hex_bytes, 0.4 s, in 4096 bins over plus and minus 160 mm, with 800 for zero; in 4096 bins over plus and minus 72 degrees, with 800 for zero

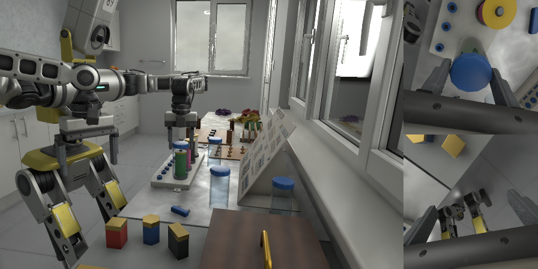R -263 239 627, 0 100 0, -72 0 -69, 110. L -66 276 941, 0 100 0, 100 0 4, 61. Base. Camera 420, 1 24 97, 100 -3 0

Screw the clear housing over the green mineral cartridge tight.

8008008008008008000008008008007FF7FF7CD5EC800800800
